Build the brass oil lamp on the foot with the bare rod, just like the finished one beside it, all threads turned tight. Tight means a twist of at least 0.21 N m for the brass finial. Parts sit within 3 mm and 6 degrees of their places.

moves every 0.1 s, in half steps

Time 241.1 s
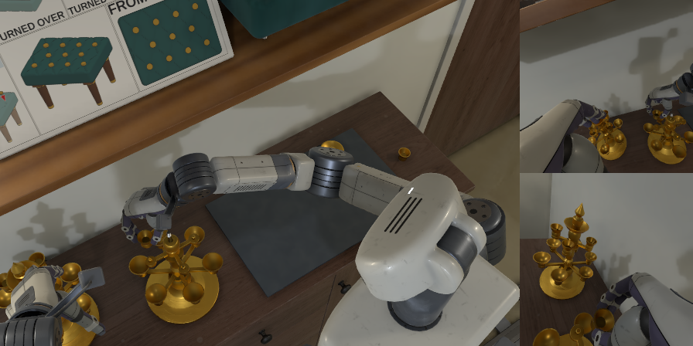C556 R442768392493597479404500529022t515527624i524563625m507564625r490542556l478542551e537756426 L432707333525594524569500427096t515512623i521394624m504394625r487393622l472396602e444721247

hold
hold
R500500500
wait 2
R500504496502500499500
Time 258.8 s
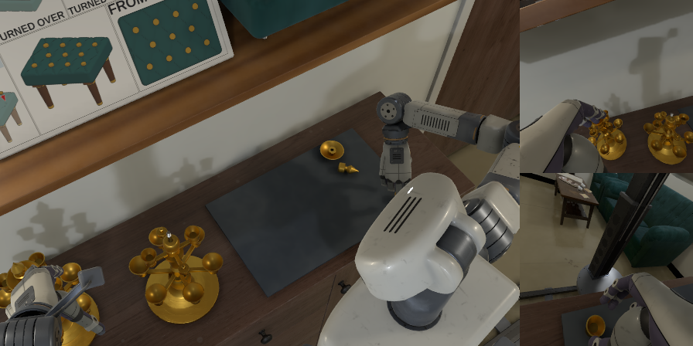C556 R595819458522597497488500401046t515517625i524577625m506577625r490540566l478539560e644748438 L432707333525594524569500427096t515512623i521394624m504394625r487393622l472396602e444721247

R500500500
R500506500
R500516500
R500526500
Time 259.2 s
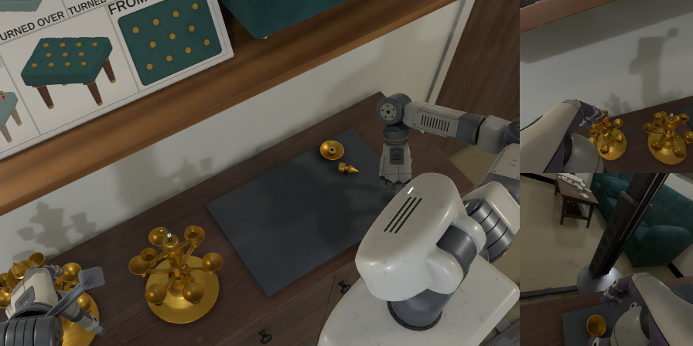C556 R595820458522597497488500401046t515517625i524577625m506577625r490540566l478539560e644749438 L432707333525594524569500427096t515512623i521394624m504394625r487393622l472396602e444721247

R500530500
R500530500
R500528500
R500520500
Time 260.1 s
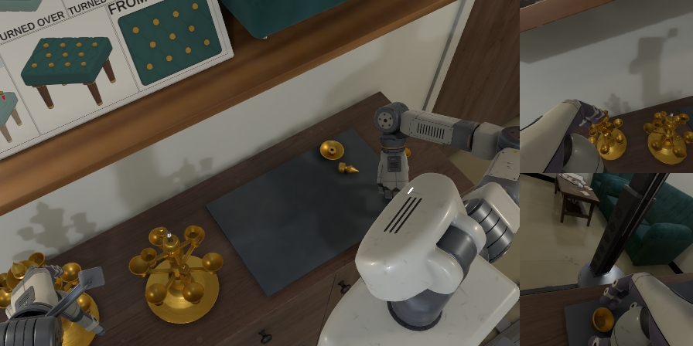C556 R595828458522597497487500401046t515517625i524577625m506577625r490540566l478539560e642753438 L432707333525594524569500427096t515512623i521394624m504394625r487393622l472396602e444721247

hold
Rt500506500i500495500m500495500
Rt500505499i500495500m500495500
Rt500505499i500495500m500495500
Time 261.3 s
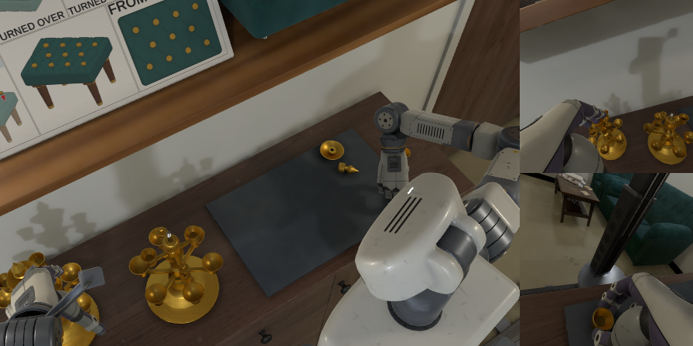C556 R595828458522597497488500401024t515527624i524567625m506565625r490540565l479539558e642753438 L432707333525594524569500427096t515512623i521394624m504394625r487393622l472396602e444721247

R500482500i500494499r500500497l501500497
R495466498r500500497
R484450494500502500500r500500497l500500498
R461444488500508500500t501509498r500500497l500500498
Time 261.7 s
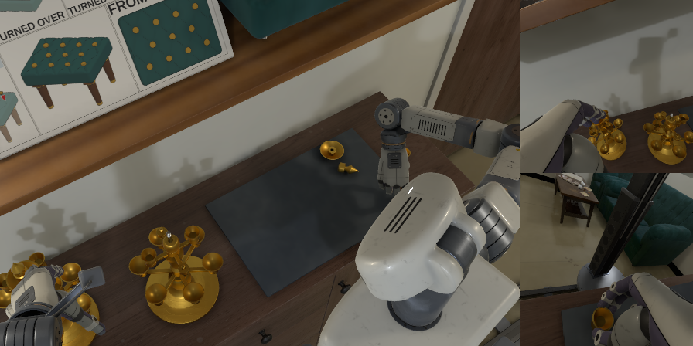C556 R594822457522597497487500401023t515528624i524567626m506565625r490540561l479539555e643751438 L432707333525594524569500427096t515512623i521394624m504394625r487393622l472396602e444721247

R430452478500512500500t501511497i499494498m500496498l500500498
R406462470498516501500t501512497i498493498m500495498r500501497l500501498
R392464465500516500500l500501498
R392466465500518500500r500501498
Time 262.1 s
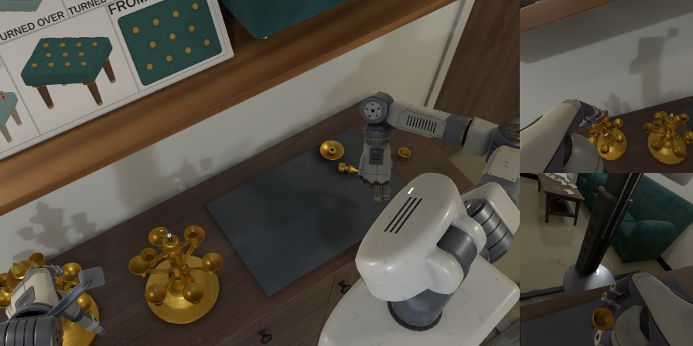C556 R578814452522597495478500402023t515528624i524567625m506564625r490541558l479540553e638754440 L432707333525594524569500427096t515512623i521394624m504394625r487393622l472396602e444721247

R392466463500518500500
R392466465500518500500r500501499l500501499e438530519
R392468465500518500500
R392466463498518501500
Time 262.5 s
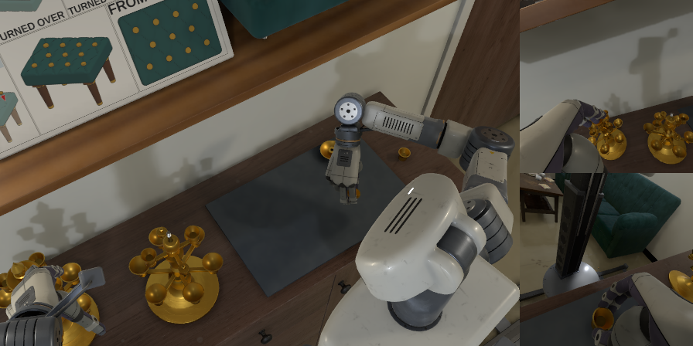C556 R557807445521597493466501406023t515528624i524567625m506564625r490542557l478541551e626761443 L432707333525594524569500427096t515512623i521394624m504394625r487393622l472396602e443722247

R394466464498518501500t501511497r499501499
R394466464500518500500
R392466465500518500500
R391466466501518502500
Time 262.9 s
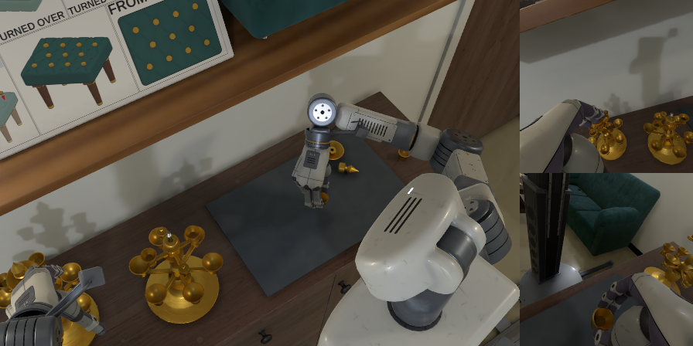C556 R536800438521597490455500411023t515528624i524567625m506564625r489542556l478541551e610766446 L432707333525594524569500427096t515512623i521394624m504394625r487393622l472396602e443722247

R392466465501518502500
R392468465500518500500
R394468464500518500500
R392466465500518500500
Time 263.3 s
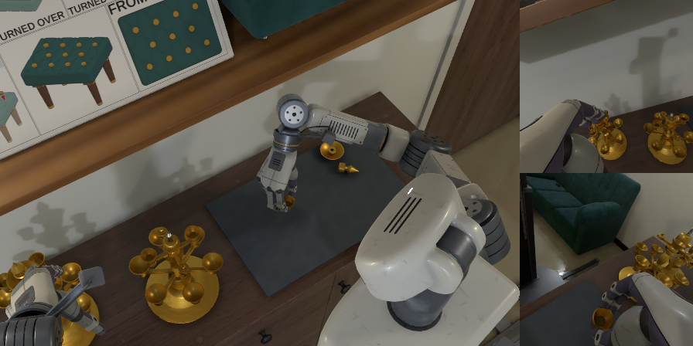C556 R515794431519597487445500417023t515528624i524567625m506564625r489542556l478541551e593768446 L432707333525594524569500427096t515512623i521394624m504394625r487393622l472396602e443722247

R392466463501518502500
R392466463501518502500
R392466465501518502500
R392466465501518502500
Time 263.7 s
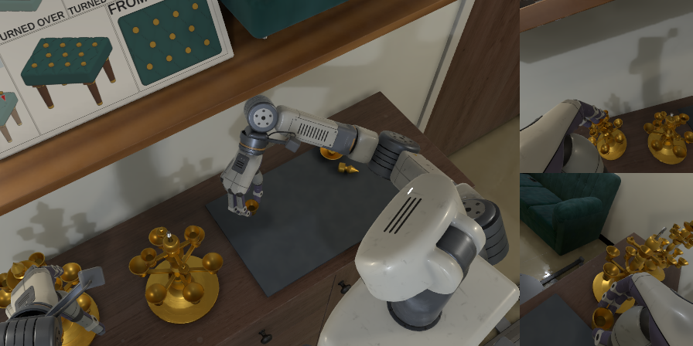C556 R493787424517597485435500424023t515528624i524567625m506564625r489542556l478541551e574766444 L432707333525594523569500427096t515512623i521394624m504394625r487393622l472396602e443722247

R395466466501518502500
R394466464500518500500e413466480
R394466464500518500500
R392464463501518502500
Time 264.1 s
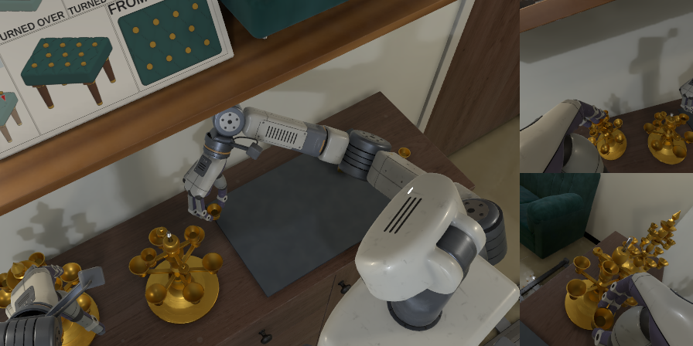C556 R472781417516597483426500432023t515528624i524567625m506564625r489542556l478541551e557760440 L432707333525594524569500427096t515512623i521394624m504394625r487393622l472396602e443721247

R392466463501518502500
R395466466501518502500
R400468468501516502500
R416472472501514502500
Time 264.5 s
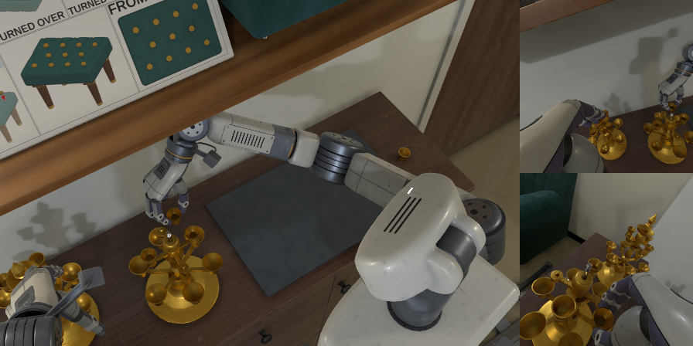C556 R451774410514597481419500442023t515528624i524567625m506564625r489542556l478541551e540752432 L432707333525594523569500427096t515512623i521394624m504394625r487393622l472396602e443722247

R440482480501510502500e456462472
R466488490501506502500e477472489
R486494498
R497498499500502500500
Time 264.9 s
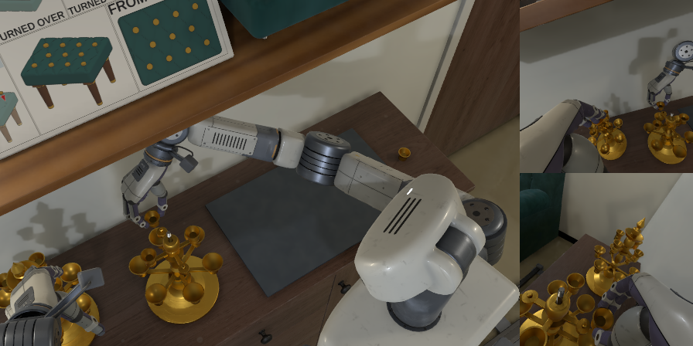C556 R443771407512597481416500445023t515528624i524567625m506564625r489542556l478541551e534746428 L432707333525594524569500427096t515512623i521394624m504394625r487393622l472396602e443722247

hold
hold
R505502497
R511502495498500501500
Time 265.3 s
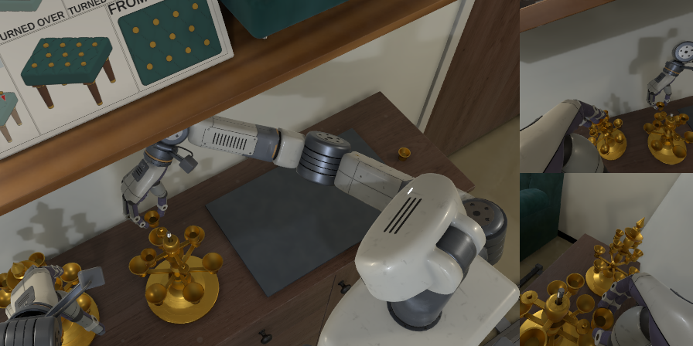C556 R443772407512597481416500446023t515528624i524567625m506564625r489542556l478541551e534746428 L432707333525594524569500427096t515512623i521394624m504394625r487393622l472396602e443722247

R519506489
R522508485
R517510490498500501500
R508510494
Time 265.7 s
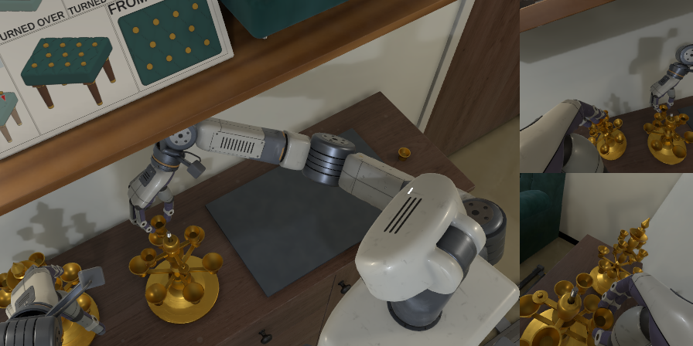C556 R447773405512597480416499446023t515528624i524567625m506564625r489542556l478541551e537750430 L432707333525594524569500427096t515512623i521394624m504394625r487393622l472396602e443722247

R504510498
R502512499
R500510500
R500508500
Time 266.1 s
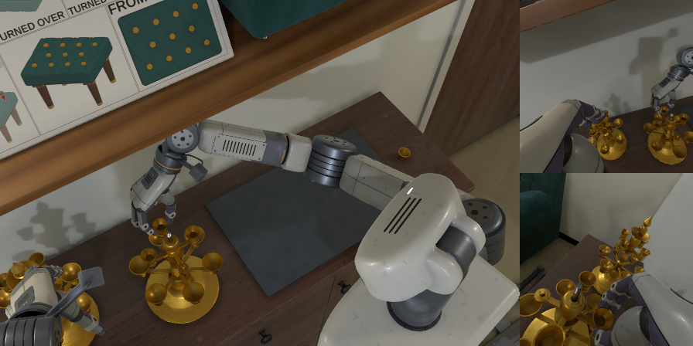C556 R447775404512597480416499446023t515528624i524567625m506564625r489542556l478541551e538752430 L432707333525594524569500427096t515512623i521394624m504394625r487393622l472396602e443722247

hold
hold
hold
Rt500505499i500496499m500498499
Rt500499500i500499500m500499500
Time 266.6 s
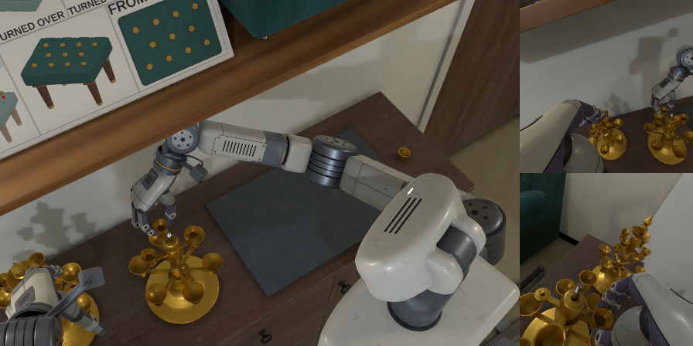C556 R447776404512597480416499446023t515528624i524567625m506564625r489542556l478541551e538752430 L432707333525594524569500427096t515512623i521394624m504394625r487393622l472396602e443722247

Rt500498500i500502500m500502500
Rt500496500i500505500m500505500
Rt500490500i500511500m500512500r500499502l500500502
Ri500508500r501497503l500499504
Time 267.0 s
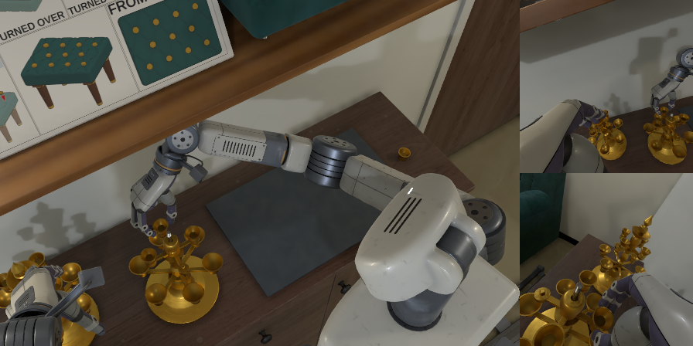C556 R447776404512597480416499446033t515523624i524572625m506570625r489542556l478541552e538752430 L432707333525594524569500427096t515512623i521394624m504394625r487393622l472396602e443722247

Rt500494500r500499506l500499503
Rr500499504l501498505
Rr500500503l501500503
Rr500500502
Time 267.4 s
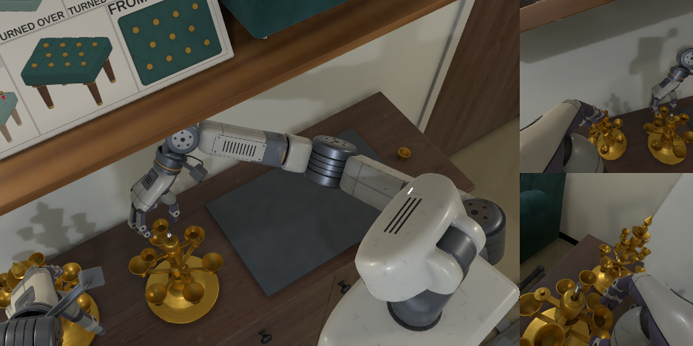C556 R447776404512597480416499446045t515517624i524577625m506577625r490540562l478540557e538752430 L432707333525594524569500427096t515512623i521394624m504394625r487393622l472396602e443722247

R500492500r500500502l500500502
R500478500r500500502l500499502
R512464507500498500500r500500502
R536460520r500500502
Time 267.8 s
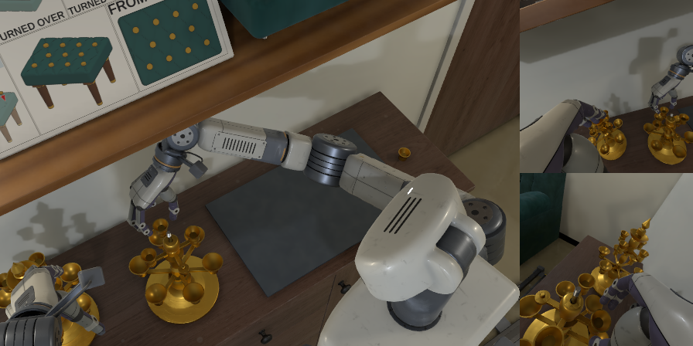C556 R448772405512597480416499446045t515517624i524577625m506577625r490540564l478539559e538750431 L432707333525594524569500427096t515512623i521394624m504394625r487393622l472396602e443722247

R565464538503496501500
R586472550504494503500
R598482557504494503500
R601488558503494501500e586512550
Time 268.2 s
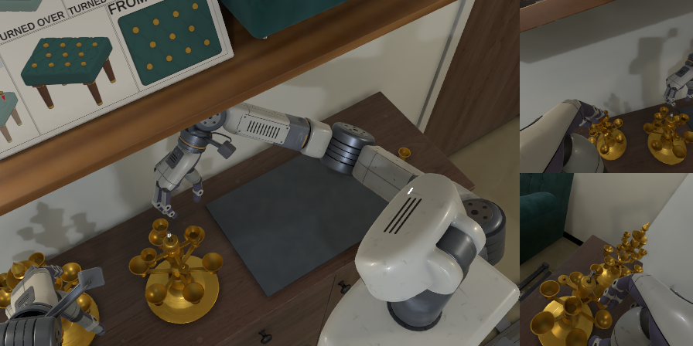C556 R463766413511598482418499443045t515517624i524577625m506577625r490540566l478539559e550752439 L432707333525594524569500427096t515512623i521394624m504394625r487393622l472396602e443722247

R601494558503494501500e590510546
R600502556503492501500
R599512555502492504500
R599522555501494502500
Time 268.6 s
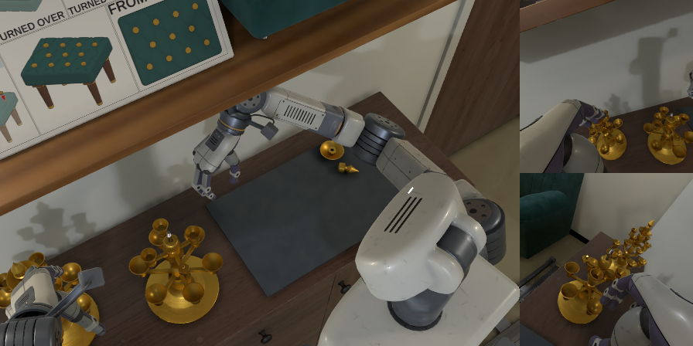C556 R480766423510598485420499440045t515517624i524577625m506577625r490540566l478539559e568755447 L432707333525594524569500427096t515512623i521394624m504394625r487393622l472396602e444721246

R598530557503494501500
R596534556503494501500
R596538556504492503500
R595540555504494503500
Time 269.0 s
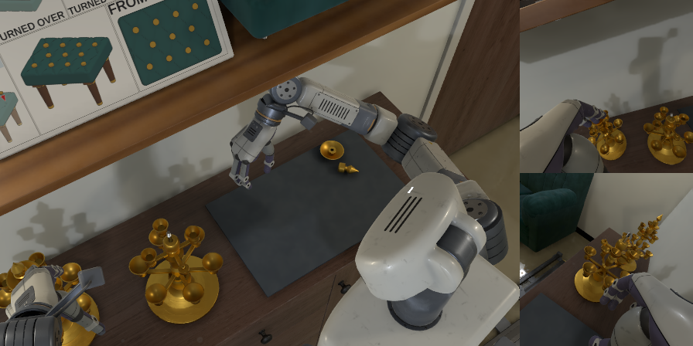C556 R501773436508599487423498436045t515517624i524577625m506577625r490540566l478539559e587759450 L432707333525594524569500427096t515512623i521394624m504394625r487393622l472396602e444721246

R597540554503494501500
R597540555503494501500
R597540555503492501500
R597540555504494503500
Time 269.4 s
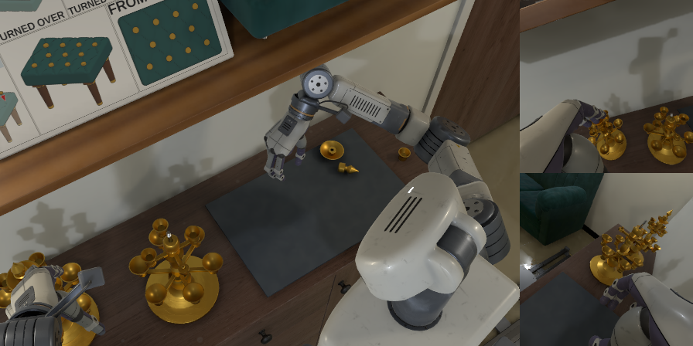C556 R520781447507599490426498433045t515517624i524577625m506577625r490540566l478539559e605760449 L432707333525594524569500427096t515512623i521394624m504394625r487393622l472396602e444721246

R597540555504494503500
R596540556504494503500e583482487
R597540555503494501500
R597540555503494501500
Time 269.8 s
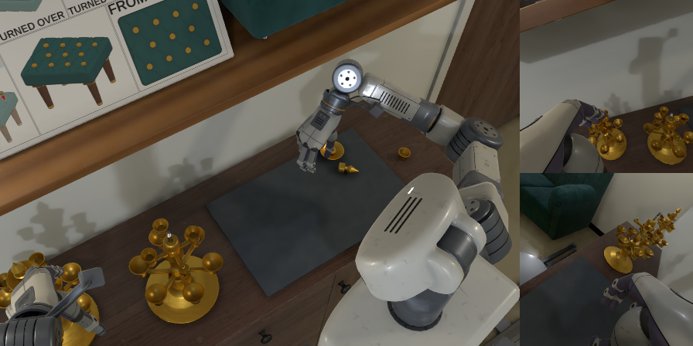C556 R539788458505600492429498430045t515517624i524577625m506577625r490540566l478539559e622758446 L432707333525594524569500427096t515512623i521394624m504394625r487393622l472396602e444721247

R596538556504494503500
R596540556504494503500
R597540555504494503500
R597540554503492501500
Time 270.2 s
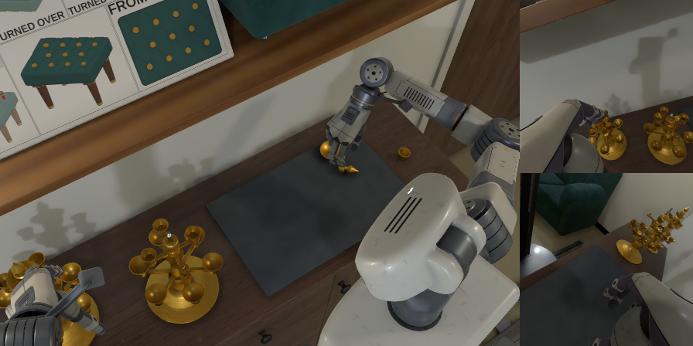C556 R558796469504600494432498427045t515517624i524577625m506577625r490540566l478539559e634754443 L432707333525594524569500427096t515512623i521394624m504394625r487393622l472396602e444721247

R597538555503492501500
R595538555504494503500
R596540556504494503500
R597542555505494502500
